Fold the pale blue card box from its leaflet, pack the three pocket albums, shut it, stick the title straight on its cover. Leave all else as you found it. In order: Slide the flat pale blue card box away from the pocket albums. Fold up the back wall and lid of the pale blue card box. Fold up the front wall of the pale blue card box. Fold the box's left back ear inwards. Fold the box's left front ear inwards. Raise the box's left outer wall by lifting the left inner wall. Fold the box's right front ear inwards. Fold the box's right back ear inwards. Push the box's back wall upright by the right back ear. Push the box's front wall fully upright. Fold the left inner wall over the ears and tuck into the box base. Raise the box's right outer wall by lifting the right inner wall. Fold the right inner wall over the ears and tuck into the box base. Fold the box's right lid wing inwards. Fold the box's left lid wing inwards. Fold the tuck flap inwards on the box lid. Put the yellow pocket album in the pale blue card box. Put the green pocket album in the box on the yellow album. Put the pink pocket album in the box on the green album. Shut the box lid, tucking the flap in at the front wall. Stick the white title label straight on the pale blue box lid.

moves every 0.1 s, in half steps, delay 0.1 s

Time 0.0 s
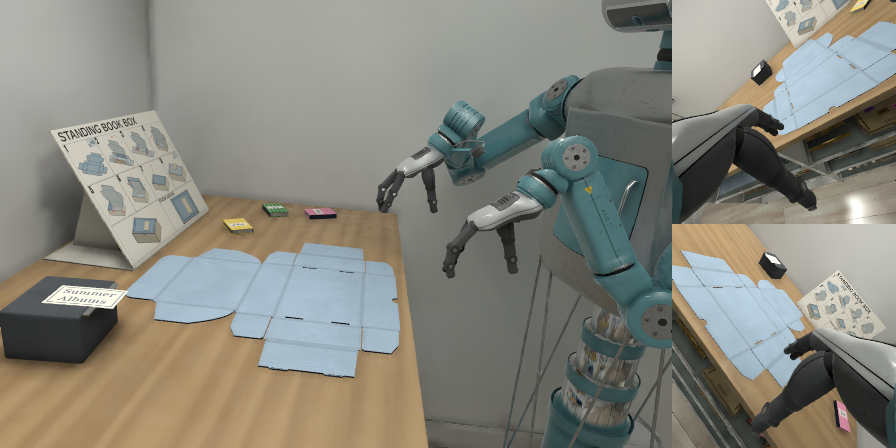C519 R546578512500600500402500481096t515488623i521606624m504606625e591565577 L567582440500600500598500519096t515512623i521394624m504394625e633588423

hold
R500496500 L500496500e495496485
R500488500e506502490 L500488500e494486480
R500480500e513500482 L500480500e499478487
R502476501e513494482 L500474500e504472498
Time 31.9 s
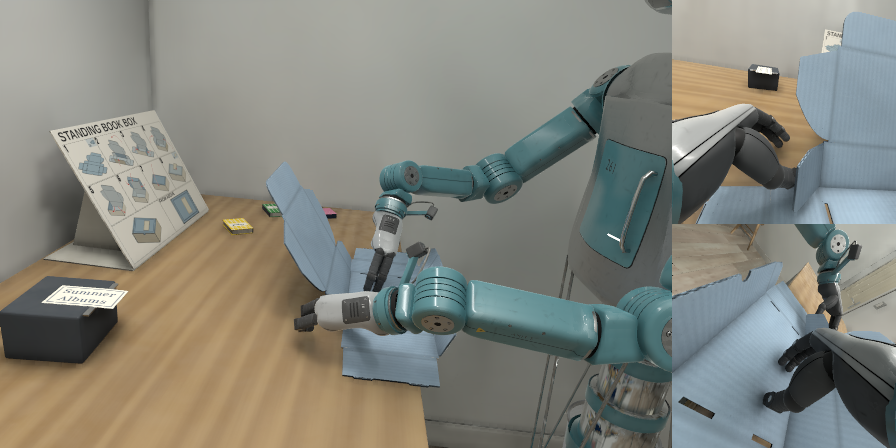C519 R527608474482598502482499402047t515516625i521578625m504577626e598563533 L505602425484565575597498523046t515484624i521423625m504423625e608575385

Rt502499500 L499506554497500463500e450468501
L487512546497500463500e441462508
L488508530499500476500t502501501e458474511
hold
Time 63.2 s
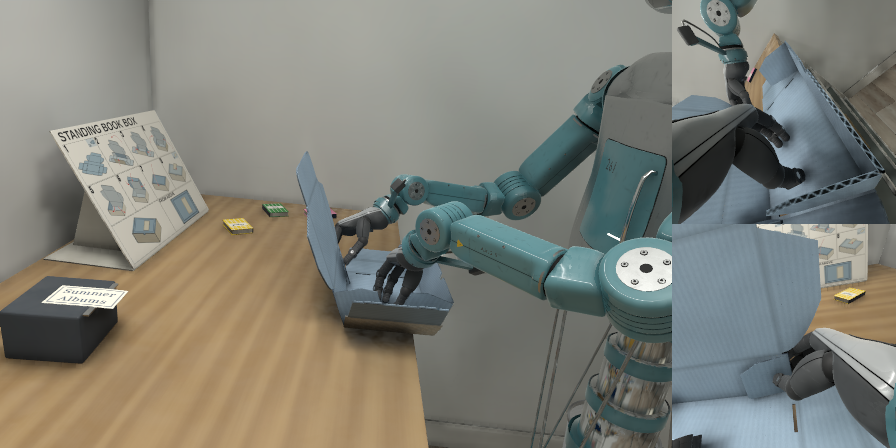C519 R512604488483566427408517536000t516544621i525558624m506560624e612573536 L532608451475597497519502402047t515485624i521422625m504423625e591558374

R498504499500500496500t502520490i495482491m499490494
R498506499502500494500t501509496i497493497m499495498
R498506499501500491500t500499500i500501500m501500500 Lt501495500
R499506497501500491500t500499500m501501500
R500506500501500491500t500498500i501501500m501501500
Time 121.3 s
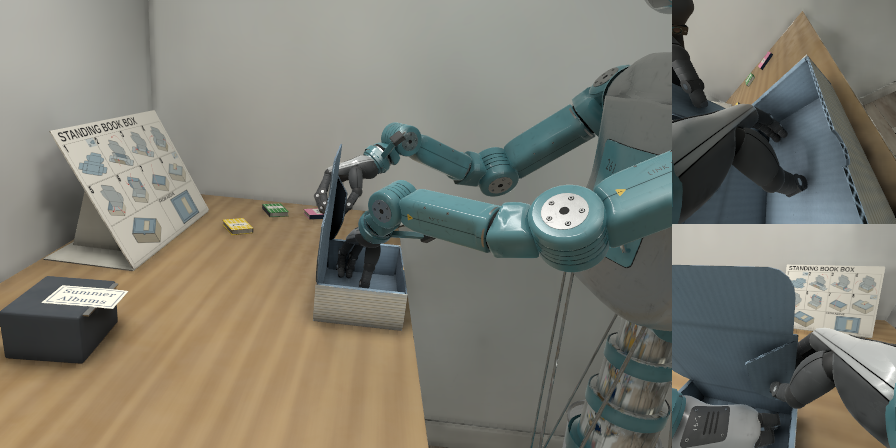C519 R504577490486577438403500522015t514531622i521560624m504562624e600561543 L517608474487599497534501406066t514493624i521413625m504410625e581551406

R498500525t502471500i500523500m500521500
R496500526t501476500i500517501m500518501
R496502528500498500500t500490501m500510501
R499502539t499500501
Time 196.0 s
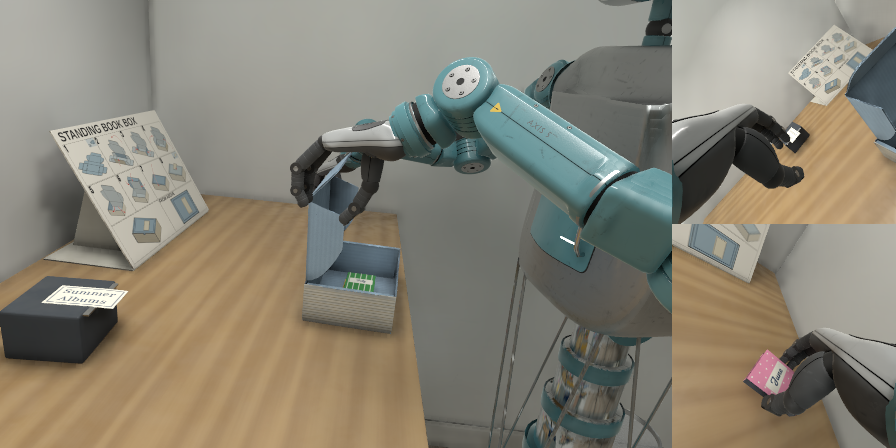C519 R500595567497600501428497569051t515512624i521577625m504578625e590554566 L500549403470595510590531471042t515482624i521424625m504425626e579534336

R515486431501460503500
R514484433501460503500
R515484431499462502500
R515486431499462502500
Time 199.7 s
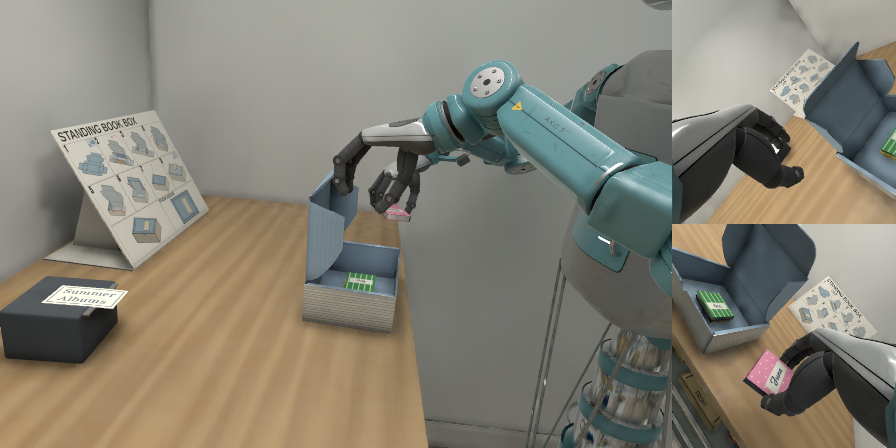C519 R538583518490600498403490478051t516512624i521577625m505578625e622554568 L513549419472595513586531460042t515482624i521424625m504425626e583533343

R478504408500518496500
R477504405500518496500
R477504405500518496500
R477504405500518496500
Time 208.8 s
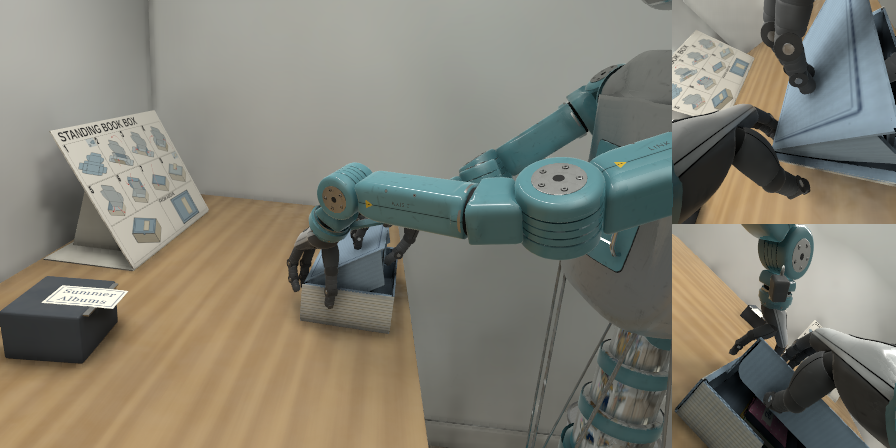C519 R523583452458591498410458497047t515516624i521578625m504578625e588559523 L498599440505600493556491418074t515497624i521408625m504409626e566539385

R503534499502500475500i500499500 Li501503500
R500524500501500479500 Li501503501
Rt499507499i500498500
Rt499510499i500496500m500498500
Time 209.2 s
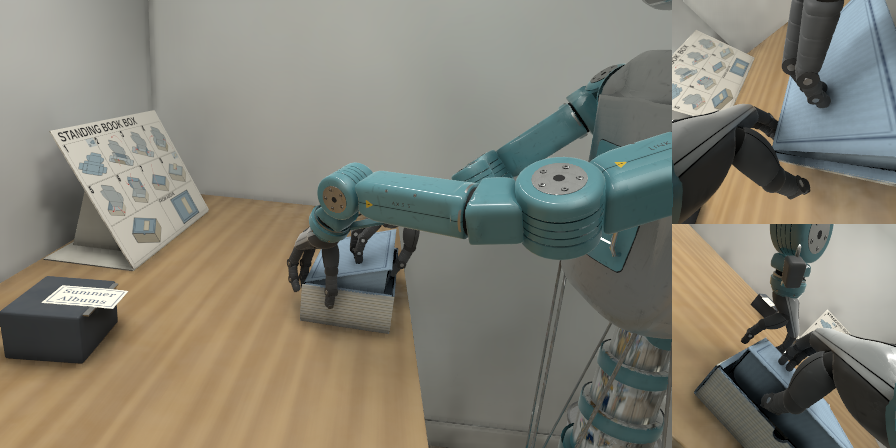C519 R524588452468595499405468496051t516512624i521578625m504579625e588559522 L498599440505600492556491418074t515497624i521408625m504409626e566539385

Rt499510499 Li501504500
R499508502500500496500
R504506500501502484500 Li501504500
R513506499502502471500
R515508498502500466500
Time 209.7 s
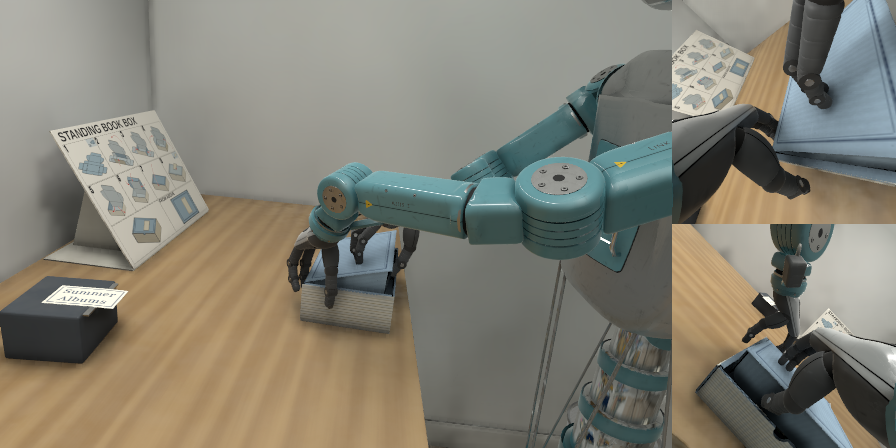C519 R524588451471596498404471497051t516513624i521578625m504579625e588559521 L498599440505600493556491418073t515497624i521409625m504409626e566539385

R514516497502500466500 L500500500
R509522496501500468500t500511499i500494499m501495499e488488485
R506520499502500475500t500510499i500494499 L497500498
R502490504m500497500 L487498483503500502500
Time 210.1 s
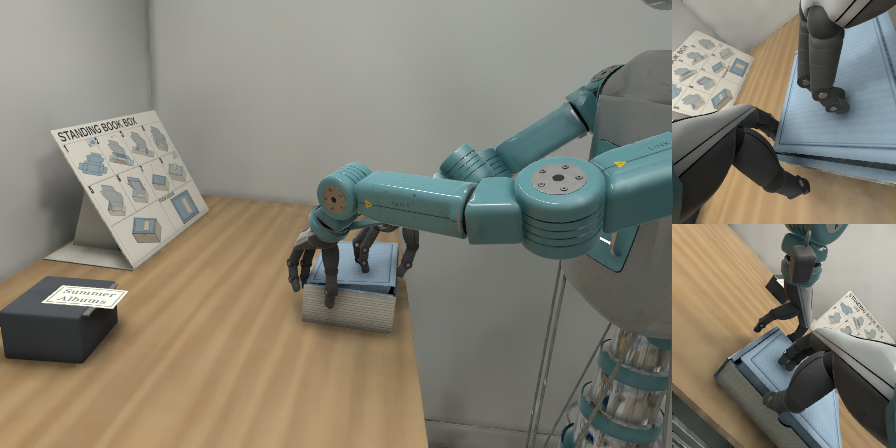C519 R528590451493600499400493497045t516518624i521577625m504578625e586557518 L498599440505600492556491417072t515497624i522411625m504409626e566539385

R504458512501498503500t500502500 L478492467505502503500i500501500
R502450542499496509500t499492501i500504501m500502501 L484472473i499498500
R501460569500492507500 L494450491502500501500
R501480555500494504500 L499460502e495480482
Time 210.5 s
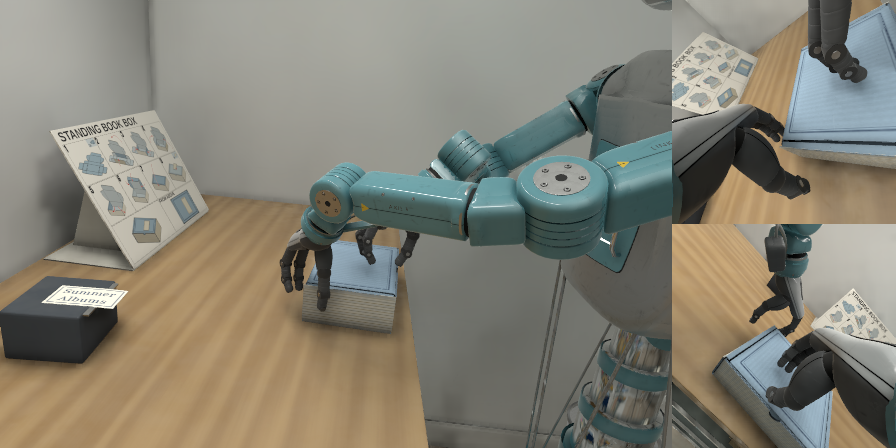C519 R528585455495600500400494496037t516523624i521574625m504576625e585555521 L495596436504600495555494417072t515497624i522412625m504409626e566538383

R499494521 Li500499500
hold
R499500497
hold
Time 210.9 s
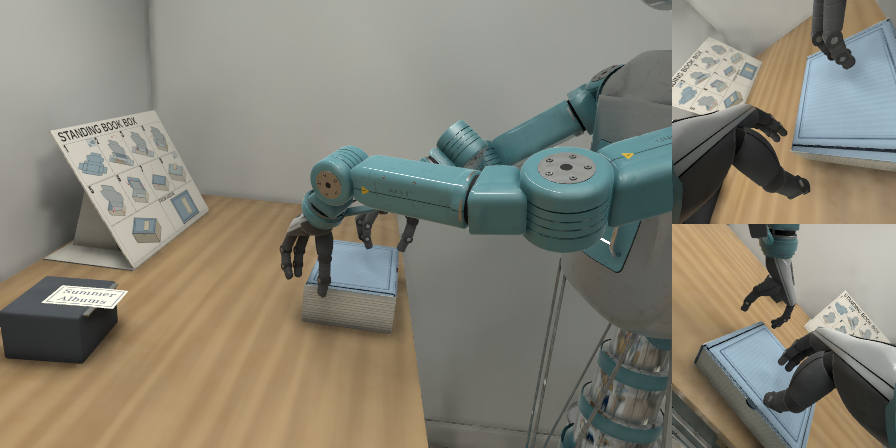C519 R528582462492600499401492493047t515516624i521578626m504578625e586555528 L494591436503600495555494417073t515497624i521410626m504409626e565535381

R501500503
R500494526499498502500 L505478508498500499500
R503486563499494502500 L513450517
R503480589500490504500 L517438525497500498500
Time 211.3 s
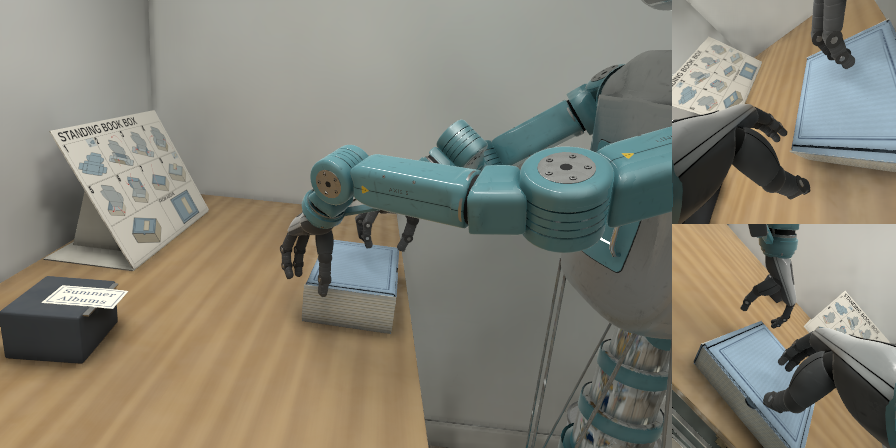C519 R528581463492600499401492493047t515516624i521578626m504578625e587555530 L495590436504600495555494417073t515497624i521410626m504409626e565535381

R502478598500490504500 L515448521
R500478597500490504500 L509466513498500499500
R500480594500490504500e542470588
R500482583500492504500
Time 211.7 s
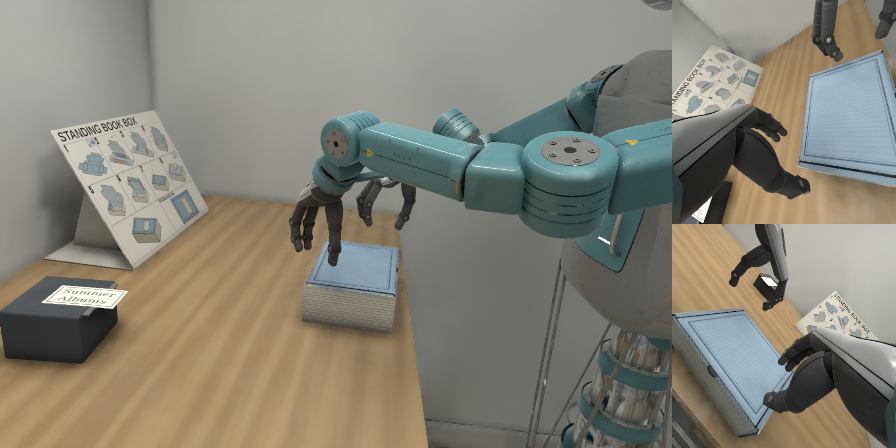C519 R529577483489599498402489486047t515516624i521578626m504578625e594552549 L498579441505600493555492417073t515497624i521410626m504409626e564530380

R498484570500492504500
R498490544
hold
hold
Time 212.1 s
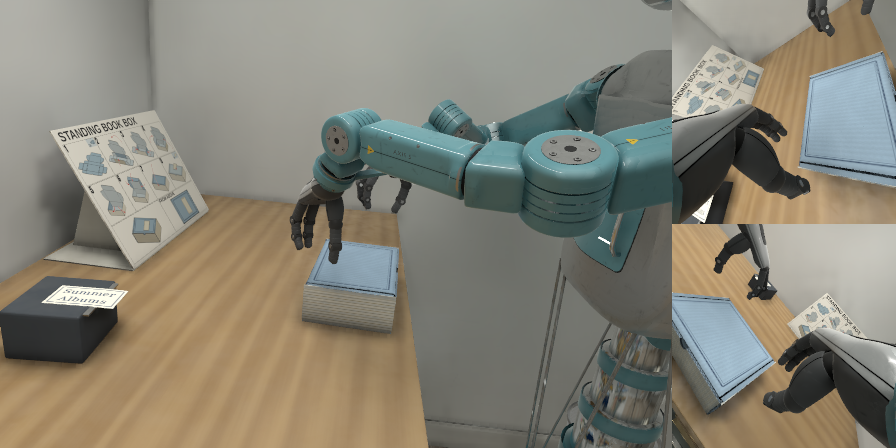C519 R529574498486599497403486480047t515516624i521578626m504578625e602547561 L498579441505600493555492417073t515497624i521410626m504409626e564530380

R501502498
hold
hold
R502502501
hold
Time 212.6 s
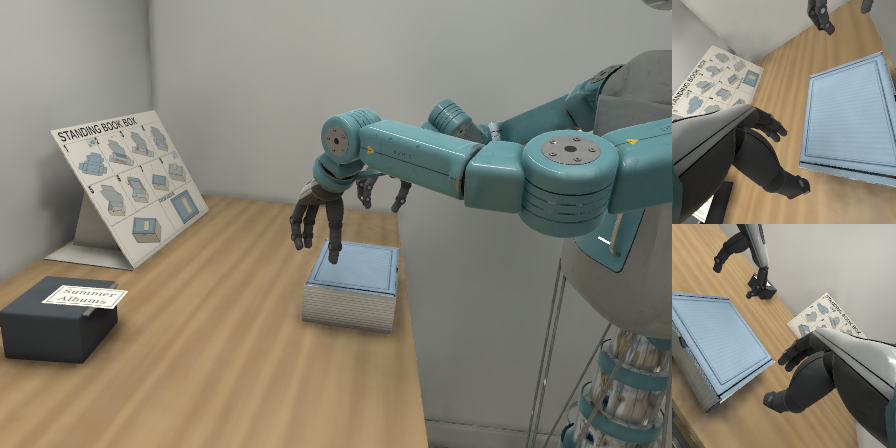C519 R529574498486599497403486480047t515516624i521578626m504578625e602547561 L498579441505600493555492417073t515497624i521410626m504409626e564530380

hold
hold
B501503495
B504510483
B508518469
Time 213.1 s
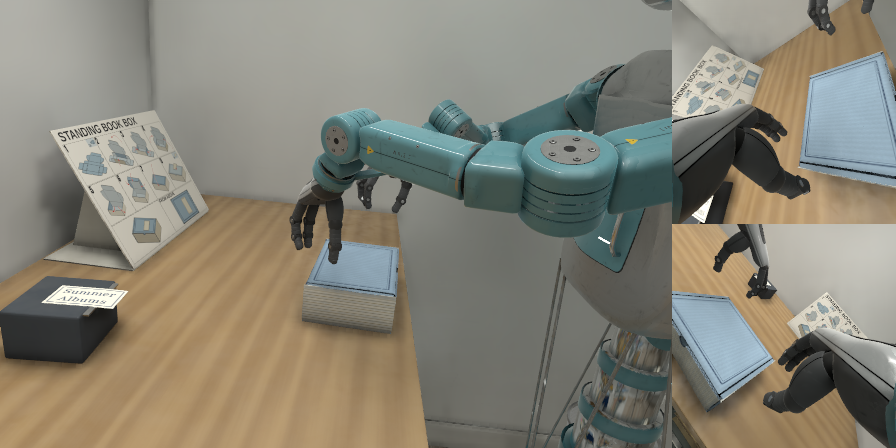C519 R529574498486599497403486481047t515516624i521578626m504578625e602547561 L498579441505600493555492417073t515497624i521410626m504409626e563530380

B512526455
B516533444
B518538435
B519540430
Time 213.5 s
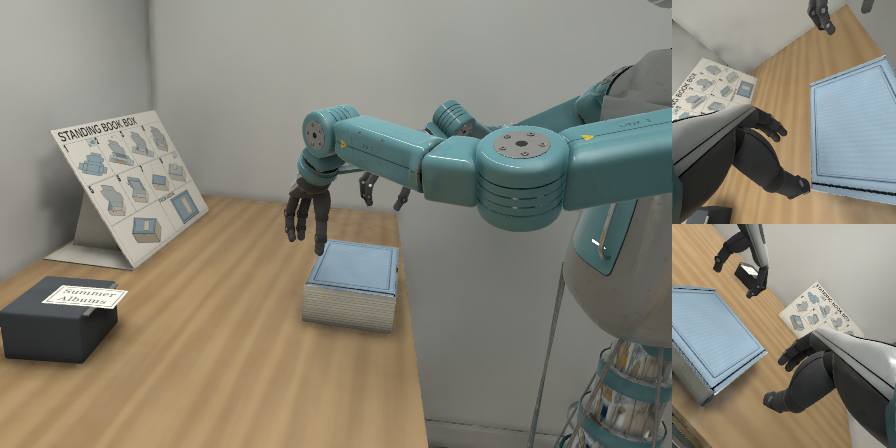C519 R530574504486599499401486493047t515516624i521578626m504578625e611547557 L492579451504600492544492411073t515497624i521410626m504409626e549530382

B520540428
B519539431
B518537436
B515532444
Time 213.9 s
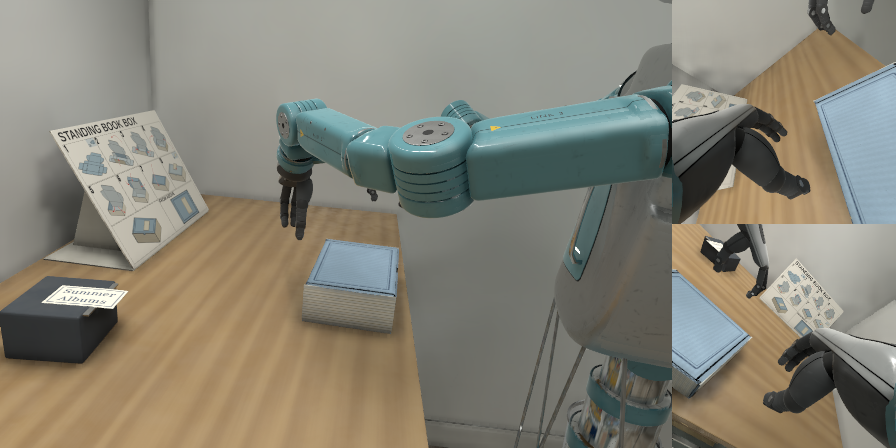C519 R534574512486599502402486515047t515516624i521578626m504578625e625547546 L485579468502600492524491403073t515497624i521410626m504409626e527530389

B512525455
B508518469
B504509483
hold
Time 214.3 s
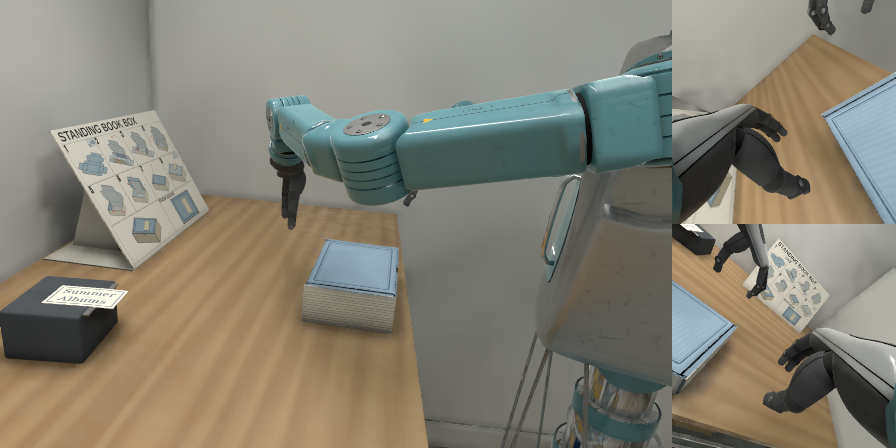C519 R537574517487599504405486529047t515516624i521578626m504578625e632547538 L483579481501600491509491401073t515497624i521410626m504409626e512530396

hold
hold
hold
hold
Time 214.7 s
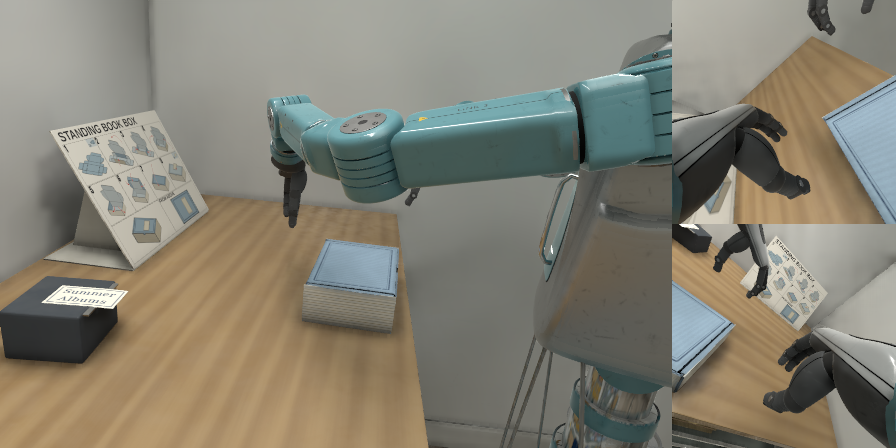C519 R538574517486599504405486529047t515516624i521578626m504578625e633547538 L483579482501600492509492401073t515497624i521410626m504409626e512530397

L489500479506490506500t500493500i500505500m500505500
L478502460510478514500t500488500i500511500m500511500
L472502447515474517500t500487500i500511500m500512500
L473502445517472518500t500488500i500511500m500512500
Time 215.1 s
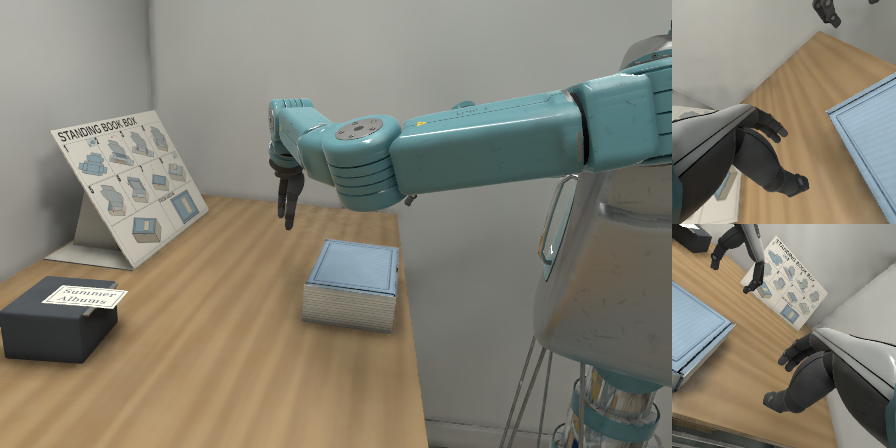C519 R538574517486599504405486529047t515516624i521578626m504578625e633547538 L481579478496600495517496402063t515492624i521414626m504414626e510532389

L475502446515472517500t500496500i500502500m500501500
L474502448515472517500t501483497i500511498m500505498
L472502447515472517500t500499500i500503500m500503500
L472504447515472517500t500493499i500507499m500505499
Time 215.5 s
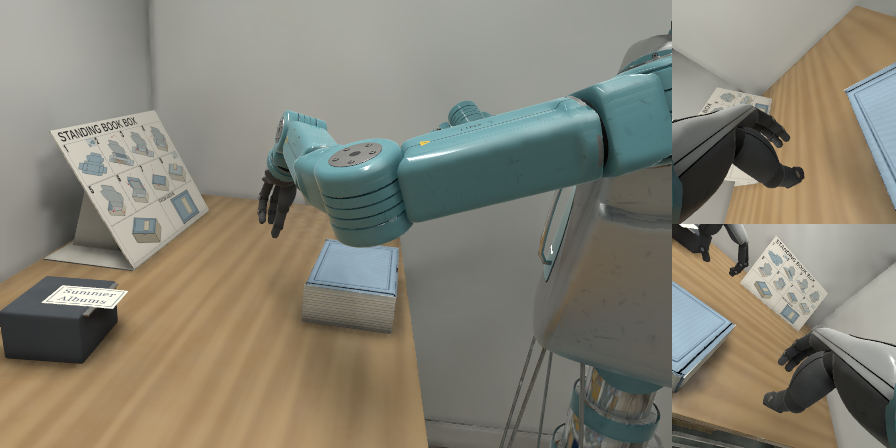C519 R538574517486599504405486529047t515516624i521578626m504578625e633547538 L474579467483598505536511407042t515480624i521424625m504422625e510536372

L474504448517472518500t500506502i500498501m500501501
L472504447517472518500t500504501
L472504447515472517500
L472504447515472517500
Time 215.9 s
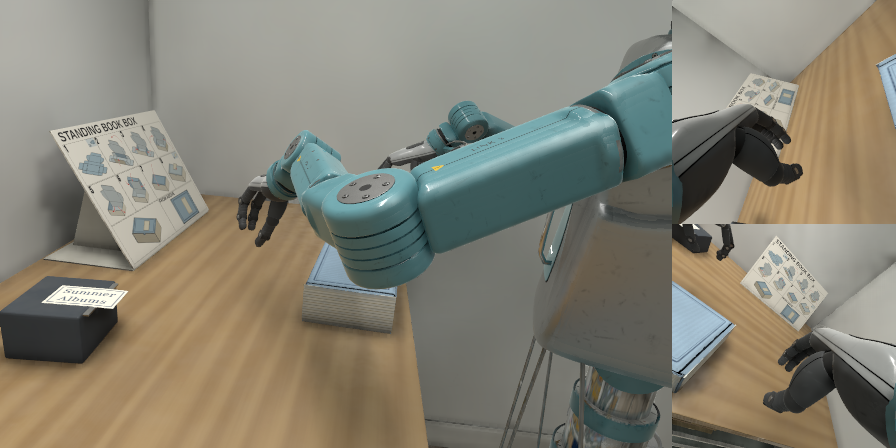C519 R538574517487599504405486529047t515516624i521578626m504578625e633547538 L468580456469594512552527419037t515479625i521427625m504426625e513541359

L472504447514472518500
L472504447514472518500
L472506447515472517500e525524471
L473506450515472517500e525524476
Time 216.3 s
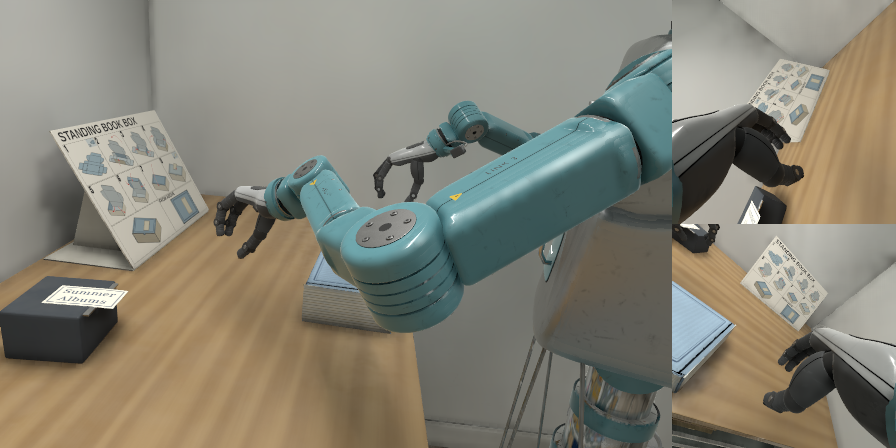C519 R538574517487599504405486529047t515516624i521578626m504578625e633547538 L461580444455588515562543435040t515481625i521426626m504426626e519547351

L473504450516472520500e526526481
L471504449516470520500
L471504449514470518500
L473506450515472517500
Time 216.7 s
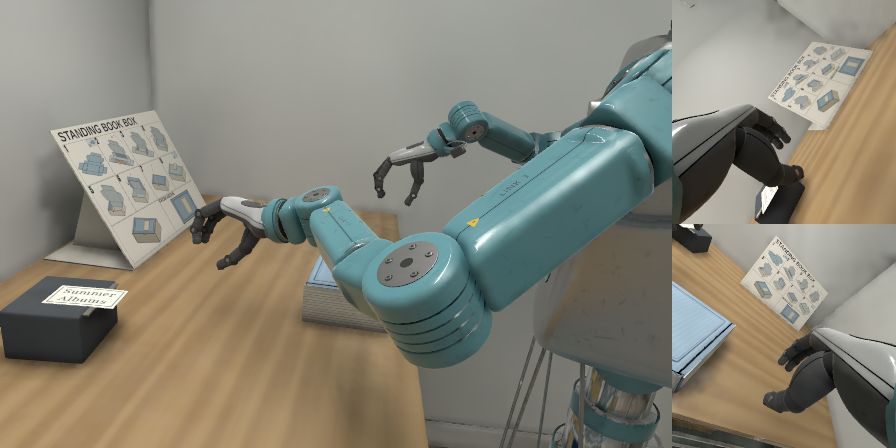C519 R538574517487599504405486529047t515516624i521578626m504578625e633547538 L455581433441580514568558455040t515481625i521426626m504426626e524553346

L473504450515472517500
L473504450514472518500
L470504450514472518500
L472506451517472518500e514520511
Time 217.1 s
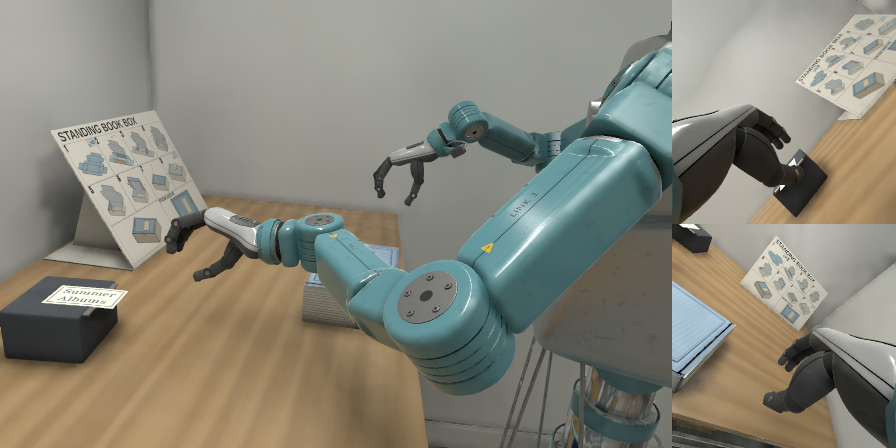C519 R538574517487599504405486529047t515516624i521578626m504578625e633547538 L448581422429570510567571476040t515481625i521426626m504426626e530558345

L472504454515472517500
L476504459512476515500
L485502474508484510500
hold
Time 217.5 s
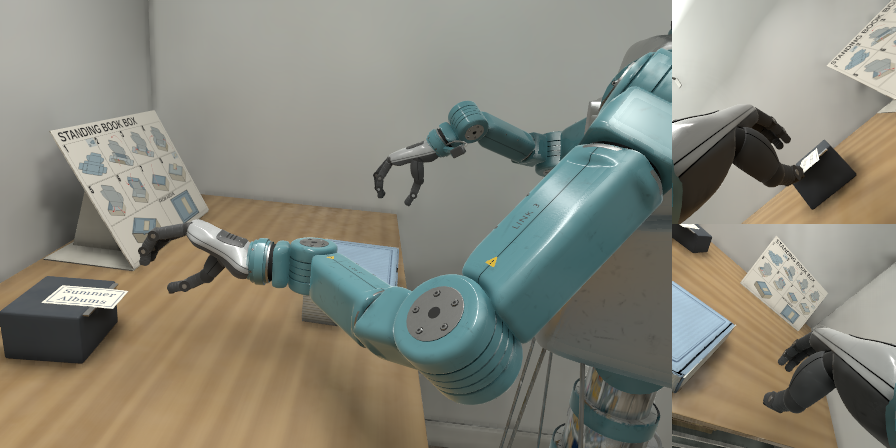C519 R538574517487599504405486529047t515516624i521578626m504578625e633547538 L442582412420560502560580497040t515481625i521426626m504426626e532562348

L498500499
hold
L497504501
L492520502
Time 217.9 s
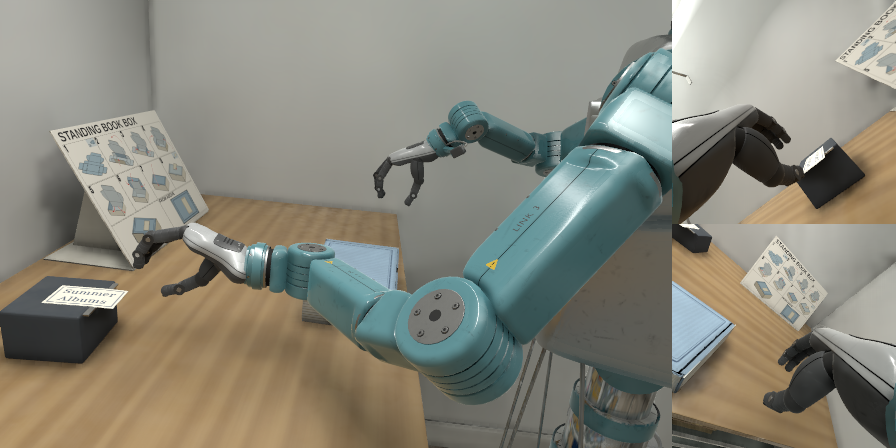C519 R538574517487599504405486529047t515516624i521578626m504578625e632547538 L441582411419559501559581500040t515481625i521426626m504426626e533563349

L483540501
L471550501
L464548501
L460532500
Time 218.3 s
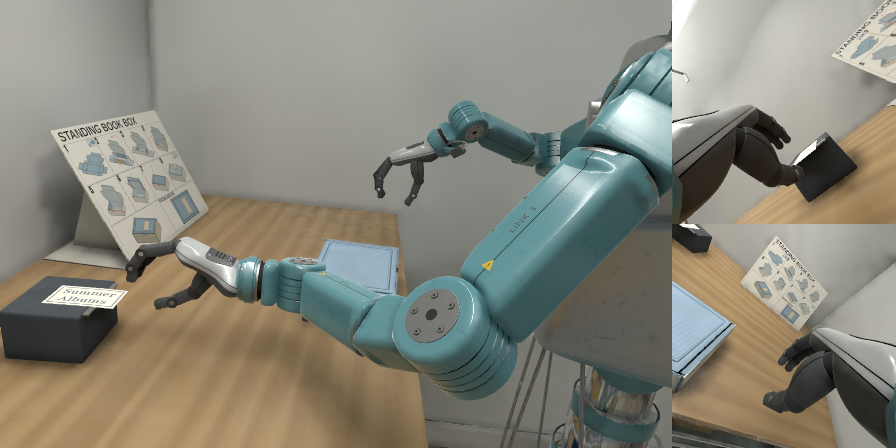C519 R538574517487599504405486529047t515516624i521578626m504578625e632547538 L437589411419559501559581500040t515481625i521426626m504426626e533564353

L455514500
L453502499
L458500499
L475500498
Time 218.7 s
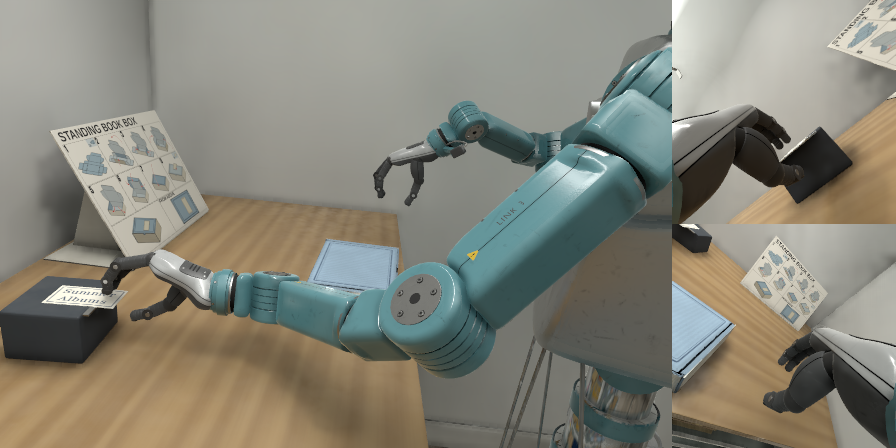C519 R538574517487599504405486529047t515516624i521578626m504578625e632547538 L428593411419559501559581500040t515481625i521426626m504426626e529564360

L493500500
hold
hold
Lt500496500i500504500m500503500
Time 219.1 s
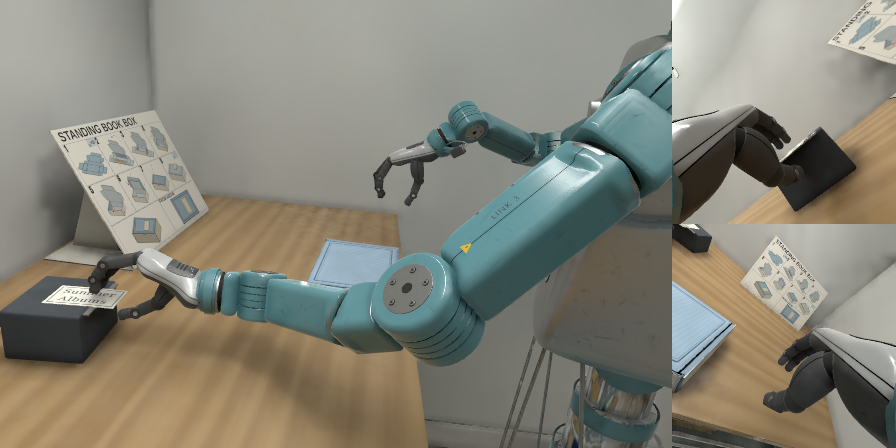C519 R538574517487599504405486529047t515516624i521578626m504578625e632547538 L425593411419559501559581500040t515481625i521426626m504426626e528563362

Lt500494500i500506500m500506500
hold
Lt500495500i500506500m500506500
Lt500495500i500506500m500506500
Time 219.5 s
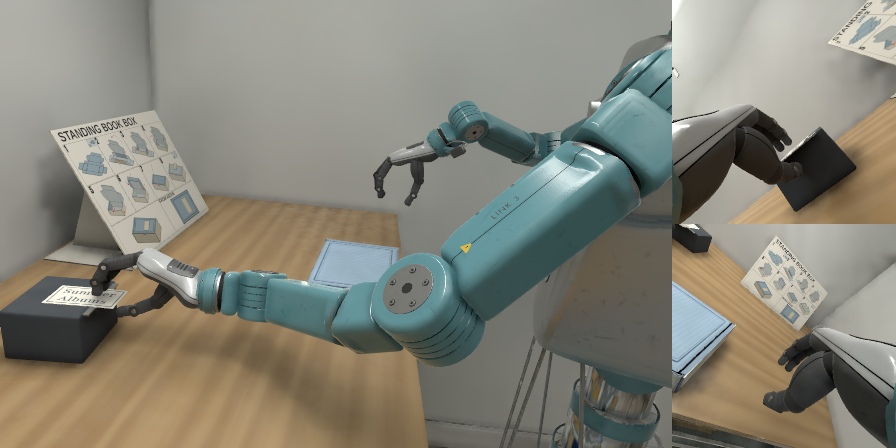C519 R538574517487599504405486529047t515516624i521578626m504578625e632547538 L425593411419559501559581500029t515475625i521432626m504431626e528563362

Lt500495500i500506500m500506500
Lt500495500i500506500m500506500
Lt500495500i500506500m500506500
Lt500495500i500506500m500506500
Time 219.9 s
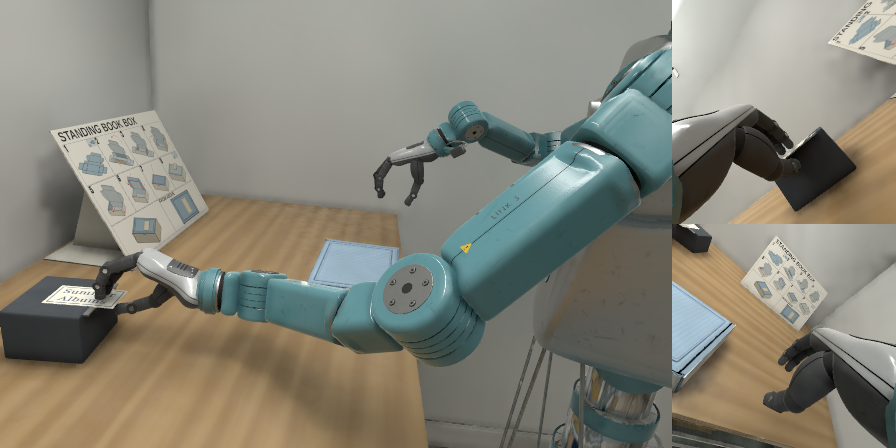C519 R538574517487599504405486529047t515516624i521578626m504578625e632547538 L425593411419559501559581500016t515470625i521439626m504438626e528563362

Lt500495500i500506500m500506500
Lt500495500i500507500m500506500
Lt500495499i500501499m500501499
Lt499495500i500500499
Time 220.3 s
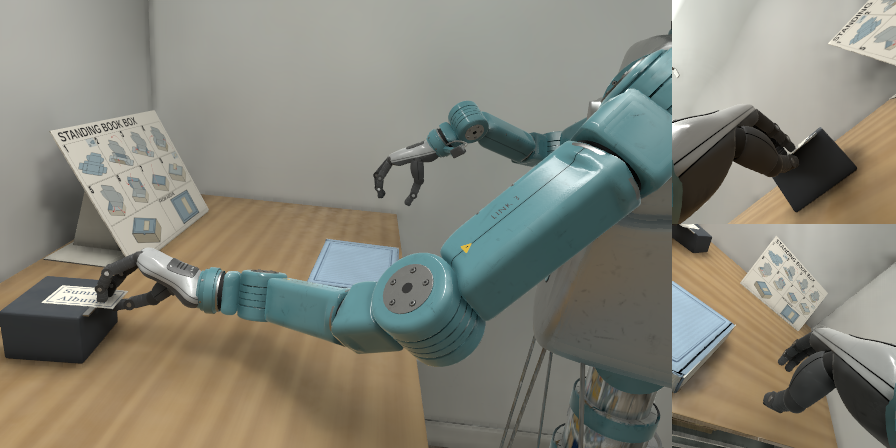C519 R538574517487599504405486529047t515516624i521578626m504578625e632547538 L425593411419559501559581500006t516465625i521445627m504443627e528563362

Lt500498500i500503499m500503499
Lt500495498i499509498m500505499
Lt501494497i499511497m501506498
hold
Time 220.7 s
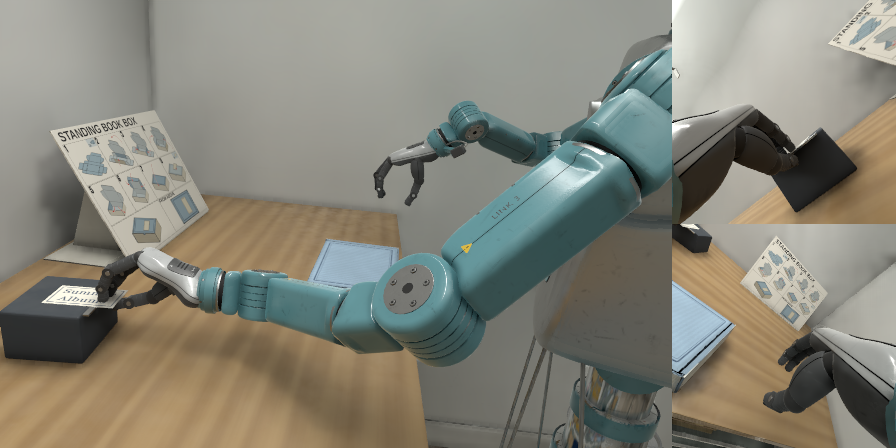C519 R538574517486599504405486529047t515516624i521578626m504578625e633547538 L425593411419559501559581500004t515463625i521445626m504444626e528563362

Li500508497
Li500507498m500504499
L500506500t500494499i499508498
Lt500493498i499509497
Lt501492498m500504498
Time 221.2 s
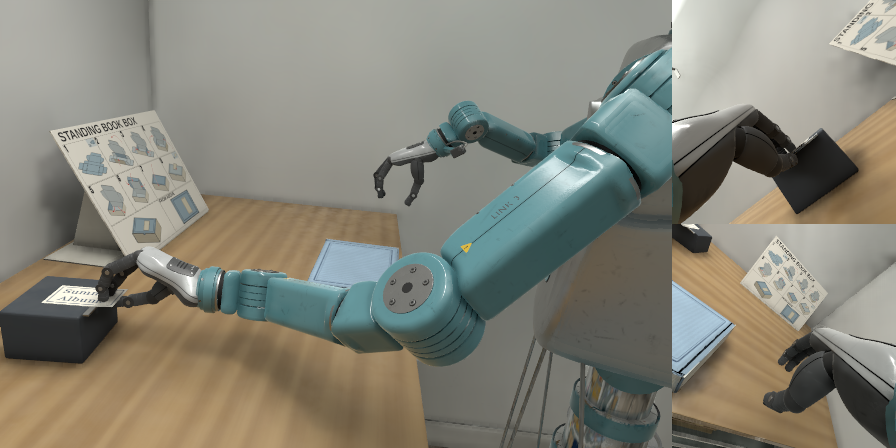C519 R538574517486599504405486529047t515516624i521578626m504578625e632547538 L425592411419558501558581500001t516462624i521446626m504445626e528563362

Lt501491497i499510496m500505498
Lt501490497
Lt501489496i499511495m500505497
hold
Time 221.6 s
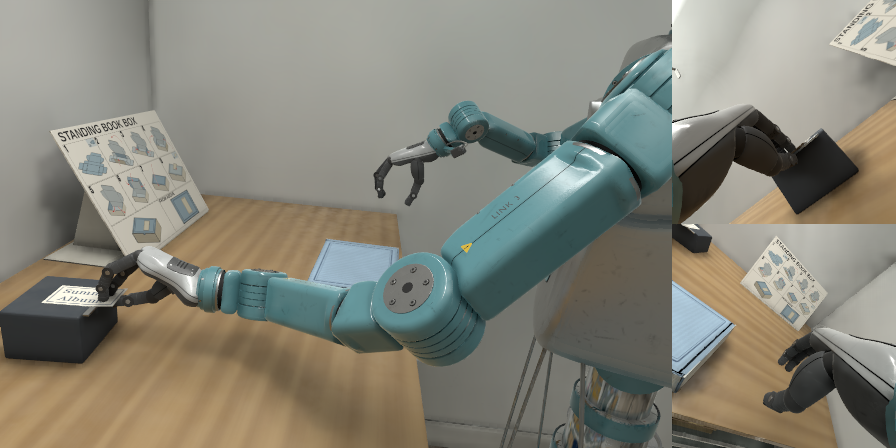C519 R538574517486599504405486529047t515516624i521578626m504578625e633547538 L425592411419558501558581500000t515461624i521447626m504445626e528563362

hold
hold
L500506500499500497500
L496494500499500490500
